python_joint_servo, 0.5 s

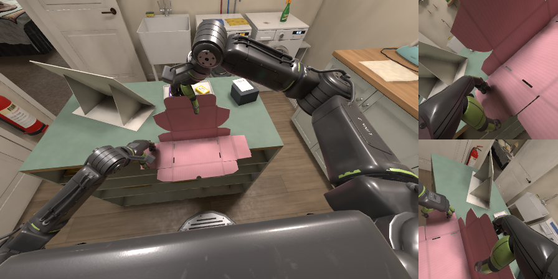R joints 86 21 -71 101 69 -81 36, 469 29 1079, -4 -4 -100, 74 67 -5, 81, tips 15 -1 124, 21 95 125, 4 95 125, -12 95 122, -28 95 107. L joints 8 47 -26 131 25 -77 40, 396 215 866, 2 -1 -100, -99 13 -2, 70, tips 15 -4 125, 24 -89 125, 6 -89 125, -10 -40 66, -21 -39 59. Torso joints 443. Base. Head -6 55. Camera 89 -8 1402, 57 -6 -82, -11 -99 0
right.servo_j([1.498, 0.364, -1.231, 1.771, 1.210, -1.414, 0.630])
right.gripper.move(0.081)
right.move_thumb(0.015, -0.001, 0.124)
right.move_index(0.021, 0.095, 0.125)
right.move_middle(0.004, 0.095, 0.125)
right.move_ring(-0.012, 0.095, 0.122)
right.move_little(-0.028, 0.095, 0.107)
left.servo_j([0.147, 0.828, -0.459, 2.281, 0.433, -1.340, 0.694])
left.gripper.move(0.070)
left.move_thumb(0.015, -0.004, 0.125)
left.move_index(0.024, -0.089, 0.125)
left.move_middle(0.006, -0.089, 0.125)
left.move_ring(-0.010, -0.040, 0.066)
left.move_little(-0.021, -0.039, 0.059)
torso.move(0.443)
base.move(0.000, 0.000, 0.000)
head.move(-0.110, 0.959)

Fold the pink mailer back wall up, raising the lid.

right.servo_j([1.491, 0.402, -1.211, 1.941, 1.252, -1.463, 0.681])
right.gripper.move(0.080)
right.move_thumb(0.015, 0.000, 0.125)
right.move_index(0.021, 0.094, 0.125)
right.move_little(-0.027, 0.095, 0.106)
left.servo_j([0.152, 0.819, -0.476, 2.236, 0.466, -1.344, 0.678])
left.gripper.move(0.077)
left.move_index(0.024, -0.090, 0.125)
left.move_middle(0.006, -0.102, 0.128)
left.move_ring(-0.010, -0.040, 0.065)
